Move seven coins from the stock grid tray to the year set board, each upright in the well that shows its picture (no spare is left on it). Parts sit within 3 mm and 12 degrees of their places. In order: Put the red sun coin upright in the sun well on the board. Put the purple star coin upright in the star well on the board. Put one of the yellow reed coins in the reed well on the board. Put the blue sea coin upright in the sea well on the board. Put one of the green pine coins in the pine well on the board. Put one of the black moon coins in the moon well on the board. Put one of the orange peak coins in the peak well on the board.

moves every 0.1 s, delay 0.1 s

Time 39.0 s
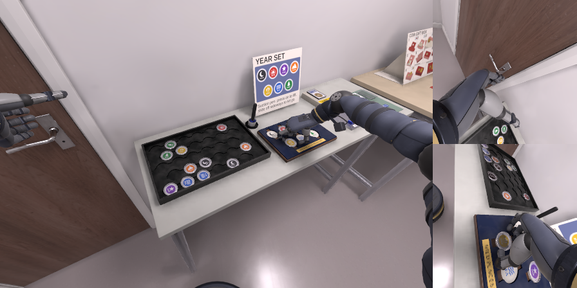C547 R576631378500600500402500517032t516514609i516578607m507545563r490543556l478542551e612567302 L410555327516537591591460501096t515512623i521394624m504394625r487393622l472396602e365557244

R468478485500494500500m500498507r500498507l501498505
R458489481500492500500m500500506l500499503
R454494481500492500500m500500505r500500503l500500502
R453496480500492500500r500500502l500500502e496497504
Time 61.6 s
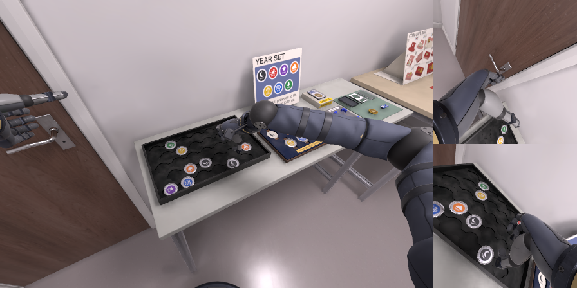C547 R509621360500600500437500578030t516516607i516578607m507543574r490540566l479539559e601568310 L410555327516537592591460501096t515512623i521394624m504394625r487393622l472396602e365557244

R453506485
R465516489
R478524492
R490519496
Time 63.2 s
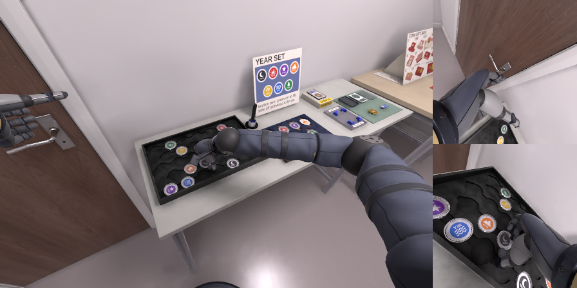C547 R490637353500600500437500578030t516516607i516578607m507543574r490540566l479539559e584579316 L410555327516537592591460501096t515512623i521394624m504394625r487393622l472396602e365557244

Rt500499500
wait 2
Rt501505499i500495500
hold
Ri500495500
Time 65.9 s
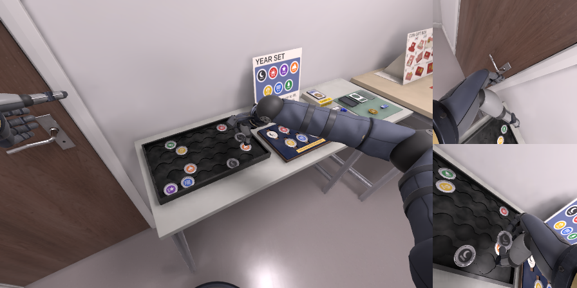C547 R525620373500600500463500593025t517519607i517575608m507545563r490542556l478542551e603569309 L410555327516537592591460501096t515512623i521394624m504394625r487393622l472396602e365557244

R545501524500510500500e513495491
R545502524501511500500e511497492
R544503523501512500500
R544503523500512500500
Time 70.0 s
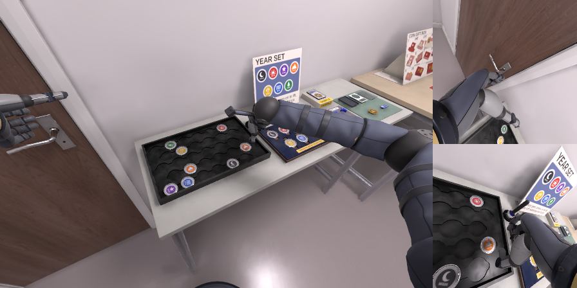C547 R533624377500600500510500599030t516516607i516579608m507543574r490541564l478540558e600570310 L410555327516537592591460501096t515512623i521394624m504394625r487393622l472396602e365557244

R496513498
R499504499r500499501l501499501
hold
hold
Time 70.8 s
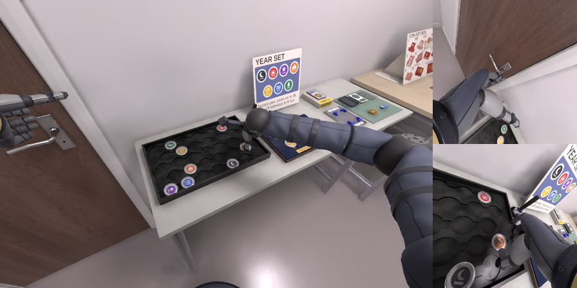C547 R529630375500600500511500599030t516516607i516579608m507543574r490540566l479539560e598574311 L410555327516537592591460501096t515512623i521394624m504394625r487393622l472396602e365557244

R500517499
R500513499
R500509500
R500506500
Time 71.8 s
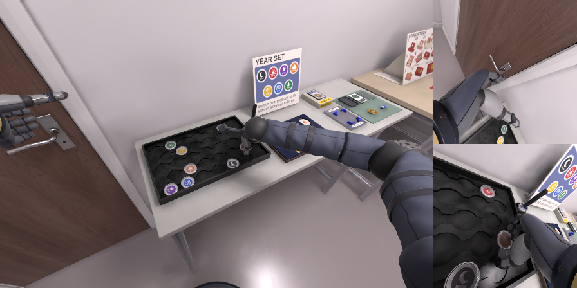C547 R530637375500600500511500599029t516517607i516577608m507543574r490540566l479539560e597577310 L410555327516537592591460501096t515512623i521394624m504394625r487393622l472396602e365557244

Ri500501500
Rt500501500i500498500
Rt500503499i501495499m500500498r500500498l500501498
Rt500505498i501492498m500500497r500500497l501500497
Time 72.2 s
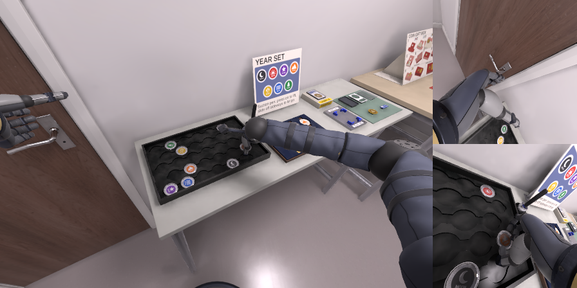C547 R530637375500600501511499599025t516520607i516576608m507543574r490540566l479539560e597577310 L410555327516537592591460501096t515512623i521394624m504394625r487393622l472396602e365557244

Rm500500497r500500497l501500497
Rm500500497r500500497l501500497
Rm500500497r500500497
R500500500m500500497r500500497l500500498
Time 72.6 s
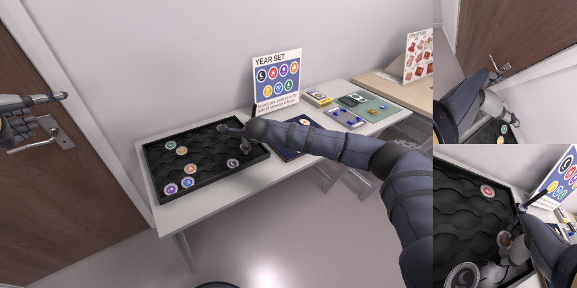C547 R530637375500600501511499599025t516519606i516575607m507543570r490540562l479539556e597578310 L410555327516537592591460501096t515512623i521394624m504394625r487393622l472396602e365557244

R500496500m500500497r500500497l500500498
R501484500
R501468500m500500497r500501497l500501498e503484503
R509463505500501500500e507481501
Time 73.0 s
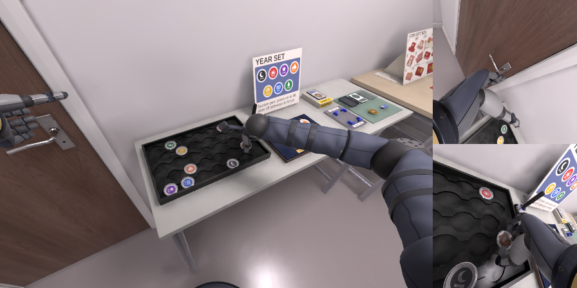C547 R530633375500600500511500599025t517519607i516575607m507543566r490540559l479539553e598576310 L410555327516537591591460501096t515512623i521394624m504394625r487393622l472396602e365557244

R523470512500502500500e513483496
R536481518499503500500m500501498r499501499l500501499
R543490522499504500500
R546495524500505500500
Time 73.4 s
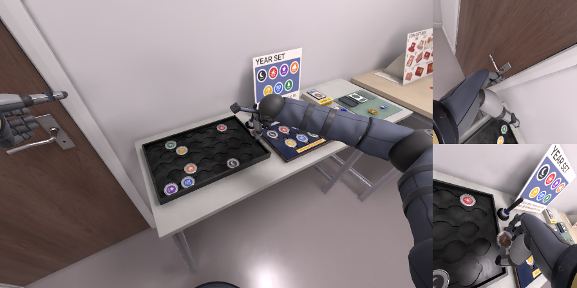C547 R541621381500600500515500599025t517519606i516575607m507544563r490541557l478541552e603569309 L410555327516537592591460501096t515512623i521394624m504394625r487393622l472396602e365557244

R546497524500505500500r500502499l500501499
R545498524500504500500e509495494
R546499524501504500500e507495496
R546500524501505500500e505497496
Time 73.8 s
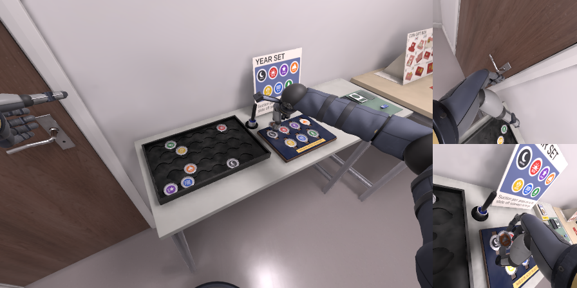C547 R561620392500600499521501598025t517519606i516575607m507544563r490543556l478542551e607567306 L410555327516537592591460501096t515512623i521394624m504394625r487393622l472396602e365557244

R546500524500505500500
R546501524500505500500
R545502524501504499500
R545503524501504499500
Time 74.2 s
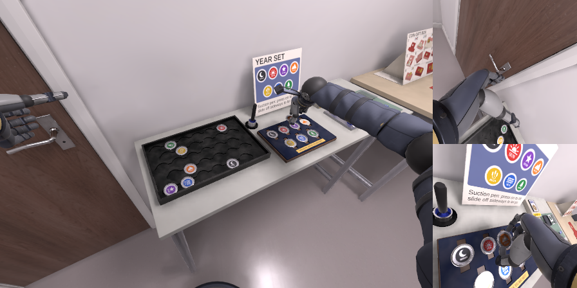C547 R581621403499600499528501596025t517519606i516575607m507544563r490543556l478542551e608567306 L410555327516537592591460501096t515512623i521394624m504394625r487393622l472396602e365557244

R545503524500505500500
R539509520500504500500
R528520515501503499500
R516522509
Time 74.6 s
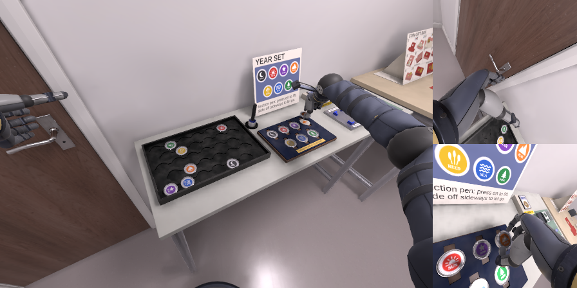C547 R599624413499600499534501594025t517519606i516575607m507544563r490543556l478542551e602568310 L410555327516537591591460501096t515512623i521394624m504394625r487393622l472396602e365557244

R506513504
R500504501
hold
hold
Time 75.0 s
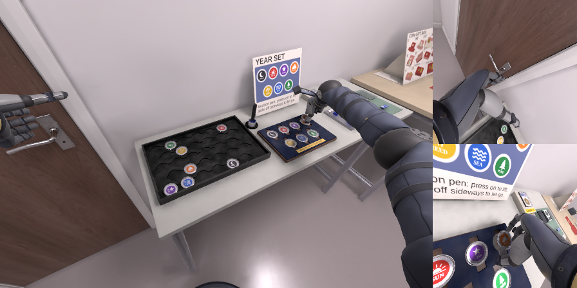C547 R602629415500600500535500594025t517519606i516575607m507544563r490543556l478542551e597571312 L410555327516537592591460501096t515512623i521394624m504394625r487393622l472396602e365557244

hold
R500506500
R500512499
R500513499
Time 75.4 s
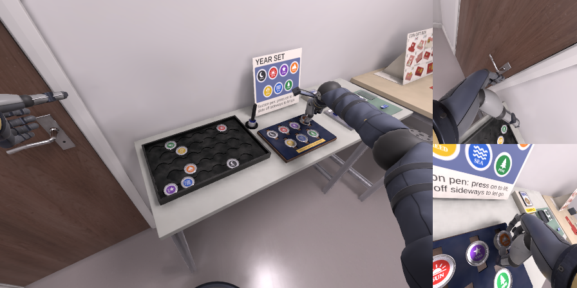C547 R602631415500600500535500594025t517519606i516575607m507544563r490543556l478542551e597571312 L410555327516537592591460501096t515512623i521394624m504394625r487393622l472396602e365557244

R500509500
R499505500
R499502500
hold
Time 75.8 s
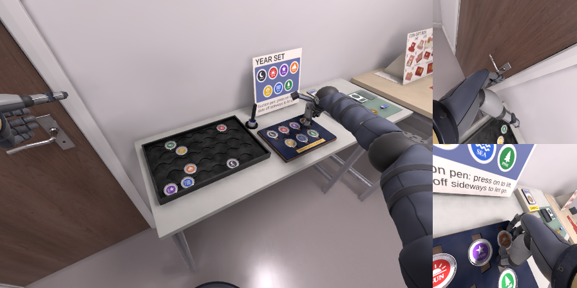C547 R602634415500600500535500594025t516519606i516575607m507544563r490543556l478542551e596573312 L410555327516537591591460501096t515512623i521394624m504394625r487393622l472396602e365557244

hold
Rt500503499i501496499
Rt500499500i500499500
Rt499498500i500502500
Rt499497501i500503500
Rt500498501
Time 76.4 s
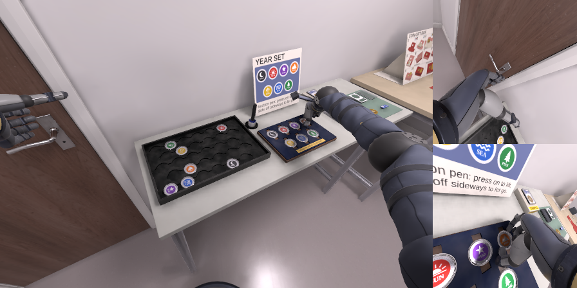C547 R602634415500600500535500594026t516518606i516575607m507544563r490543556l478542551e596573312 L410555327516537592591460501096t515512623i521394624m504394625r487393622l472396602e365557244

hold
R501498499t500499500
R500492499
R500490500m500499503r500499502l500499501
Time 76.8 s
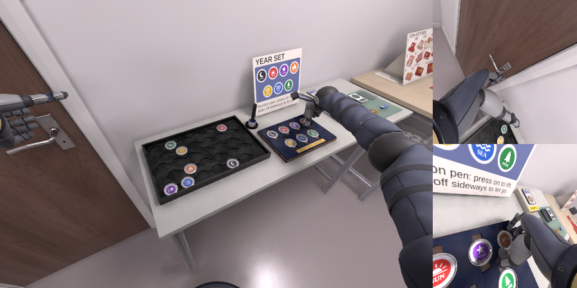C547 R602634414500600500535500594030t516517607i516578607m507544563r490543556l478542551e596573312 L410555327516537592591460501096t515512623i521394624m504394625r487393622l472396602e365557244

R500494500m500499506r500497504l501497503
Rm500500506r500499505l500499504
Rm500500506r500499503l501499503
Rm500500505r500500502l501499505
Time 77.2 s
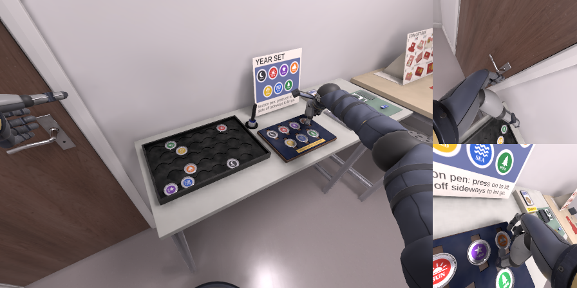C547 R602632414500600500535500594030t516516607i516578607m507544568r490541560l478540554e597572312 L410555327516537592591460501096t515512623i521394624m504394625r487393622l472396602e365557244

R501490499t499494508i498508512m499500504r500500502e505492499
R501472496t500489515i499515518r500500502l500500504
R503464491503500502500t500479515i500519514m500500501r500500502l500500502
R505470485509500505500t500479507i501514504r500500502
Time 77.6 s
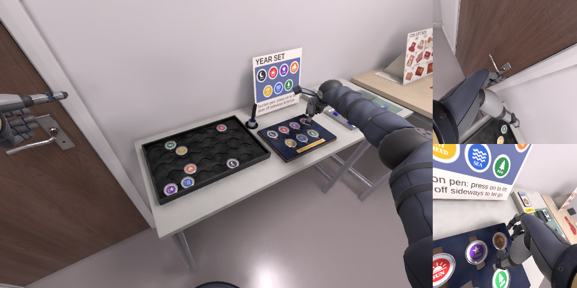C547 R602626414500600500535500594041t515510616i514588621m506544574r490541563l479539558e600569310 L410555327516537591591460501096t515512623i521394624m504394625r487393622l472396602e365557244

R508477479514500507500t501486501i500510498r500500502
R509479474516500508500t500494499
R509478471517500508500t499497499i500505498r500499501
R508478471517500508500r500499501
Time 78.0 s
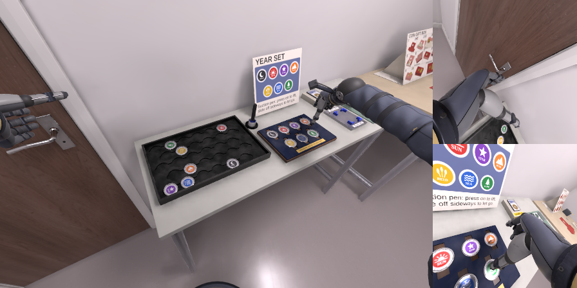C547 R605615406492598518536486592068t516490623i515601625m506543574r490541565l479539560e618567296 L410555327516537591591460501096t515512623i521394624m504394625r487393622l472396602e365557244

R507478471516500508500
R508478472516499508500t500499500
R508479472516499508500
R509479472517500509500
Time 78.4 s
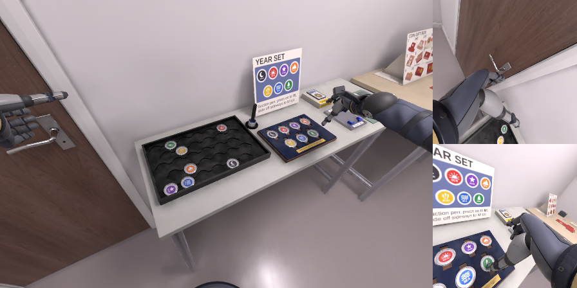C547 R608604394481589542538467586070t515488623i515601625m506543574r490540566l479539560e632565276 L410555327516537592591460501096t515512623i521394624m504394625r487393622l472396602e365557244

R506484478513499507500
R502493489
hold
hold
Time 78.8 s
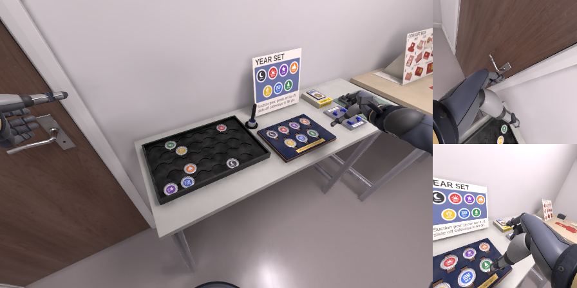C547 R610597386473578557541456580070t515487623i515601625m506543574r490540566l479539560e637561264 L410555327516537592591460501096t515512623i521394624m504394625r487393622l472396602e365557245

R500500501
hold
hold
hold
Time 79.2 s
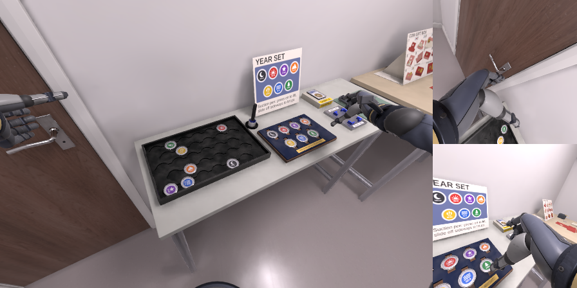C547 R610597386473578556541456580070t515487623i515601625m506543574r490540566l479539560e637561263 L410555327516537592591460501096t515512623i521394624m504394625r487393622l472396602e365557244

hold
hold
hold
hold
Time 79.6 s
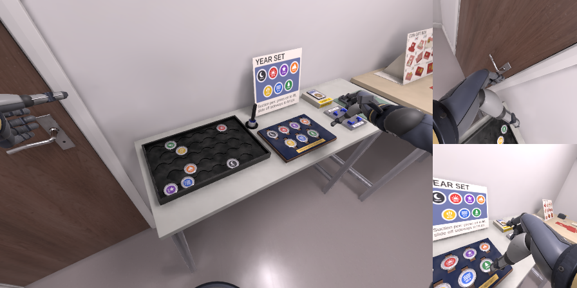C547 R610597386473578556541457580070t515487623i515601625m506543574r490540566l479539560e637561263 L410555327516537591591460501096t515512623i521394624m504394625r487393622l472396602e365557244

hold
hold
hold
hold
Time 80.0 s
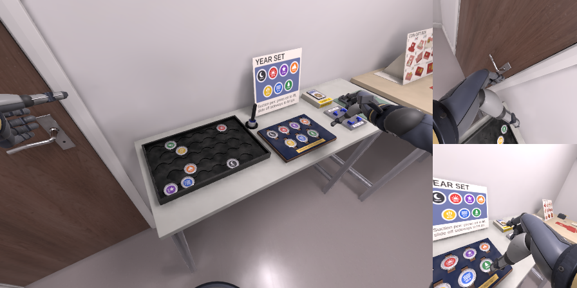C547 R610597386473578556541456580070t515487623i515601625m506543574r490540566l479539560e637561263 L410555327516537592591460501096t515512623i521394624m504394625r487393622l472396602e365557244

hold
hold
hold
hold
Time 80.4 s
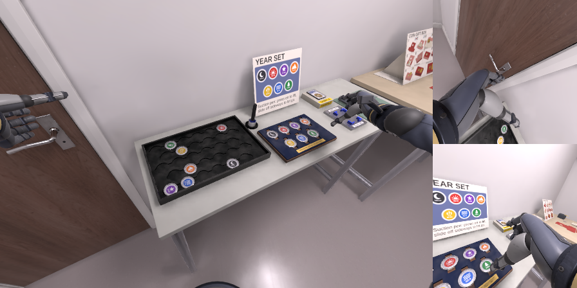C547 R610597386473578556541456580070t515487623i515601625m506543574r490540566l479539560e637561263 L410555327516537592591460501096t515512623i521394624m504394625r487393622l472396602e365557244

done
